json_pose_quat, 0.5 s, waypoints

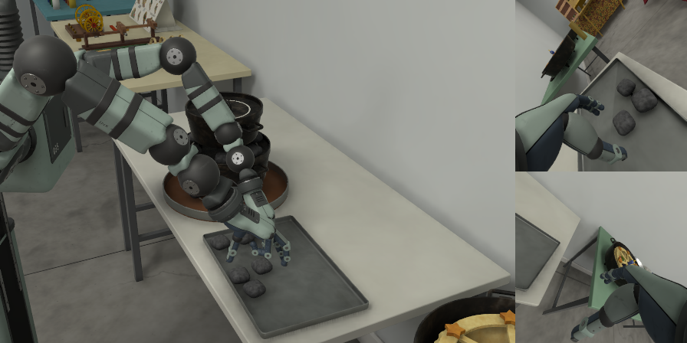R 571 -298 1024, 0 -1 -100, 100 0 0, 81, tips 12 -10 103, 20 88 105, 5 89 105, -9 34 56. L 566 59 830, 0 1 -100, -59 81 1, 68, tips 13 1 104, 20 -79 105, 5 -80 105, -8 -34 55. Base. Camera 594 -1208 1675, -2 89 -46, 100 2 0
{"right": {"position": [0.571, -0.298, 1.024], "rotation": [0.002, 0.706, 0.708, -0.002], "gripper": 0.081, "thumb": [0.012, -0.010, 0.103], "index": [0.020, 0.088, 0.105], "middle": [0.005, 0.089, 0.105], "ring": [-0.009, 0.034, 0.056]}, "left": {"position": [0.566, 0.059, 0.830], "rotation": [0.001, -0.311, 0.950, 0.003], "gripper": 0.068, "thumb": [0.013, 0.001, 0.104], "index": [0.020, -0.079, 0.105], "middle": [0.005, -0.080, 0.105], "ring": [-0.008, -0.034, 0.055]}, "base": [0.000, 0.000, 0.000]}

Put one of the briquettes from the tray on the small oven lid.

{"right": {"position": [0.571, -0.299, 1.024], "rotation": [0.003, 0.706, 0.708, -0.002], "gripper": 0.080, "index": [0.020, 0.090, 0.104], "ring": [-0.009, 0.034, 0.055]}, "left": {"position": [0.573, 0.035, 0.804], "rotation": [0.003, -0.260, 0.966, 0.002], "index": [0.020, -0.080, 0.105], "ring": [-0.008, -0.034, 0.054]}}
